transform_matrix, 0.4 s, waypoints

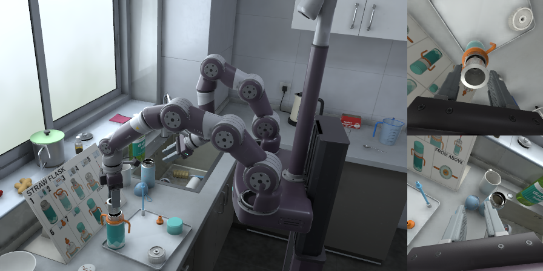R 464 -202 230, 78 -3 -62, 29 -87 41, 34. L 566 131 209, 0 0 -100, -56 83 0, 48. Base. Camera 104 1162 995, 13 -90 -42, -98 -18 6
right matrix: 0.548 0.293 0.783 0.464 0.501 -0.865 -0.026 -0.202 0.670 0.406 -0.621 0.230; gripper: 0.034
left matrix: -0.829 -0.559 -0.001 0.566 -0.559 0.829 -0.001 0.131 0.002 0.000 -1.000 0.209; gripper: 0.048
base: 0.000 0.000 0.000

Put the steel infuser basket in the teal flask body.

right matrix: 0.547 0.291 0.785 0.464 0.499 -0.866 -0.026 -0.202 0.673 0.406 -0.619 0.230
left matrix: -0.829 -0.559 -0.001 0.564 -0.559 0.829 -0.001 0.131 0.002 0.000 -1.000 0.188; gripper: 0.038
